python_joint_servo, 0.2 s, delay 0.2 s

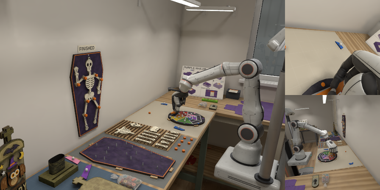R joints 8 3 114 -50 46 54, 604 -147 34, 1 1 -100, 65 -76 0, 0, tips 24 52 154, 26 80 156, 9 64 89, -15 61 80, -32 59 73. Torso joints 306. Base. Camera -105 1407 641, 52 -81 -28, -83 -56 5
arm.servo_j([0.138, 0.059, 1.984, -0.872, 0.806, 0.948])
arm.gripper.move(0.000)
arm.move_thumb(0.024, 0.052, 0.154)
arm.move_index(0.026, 0.080, 0.156)
arm.move_middle(0.009, 0.064, 0.089)
arm.move_ring(-0.015, 0.061, 0.080)
arm.move_little(-0.032, 0.059, 0.073)
torso.move(0.306)
base.move(0.000, 0.000, 0.000)

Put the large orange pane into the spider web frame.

arm.servo_j([0.120, 0.079, 2.008, -0.950, 0.800, 1.070])
arm.move_thumb(0.025, 0.057, 0.152)
arm.move_index(0.026, 0.077, 0.154)
arm.move_ring(-0.014, 0.061, 0.080)
arm.move_little(-0.031, 0.059, 0.073)
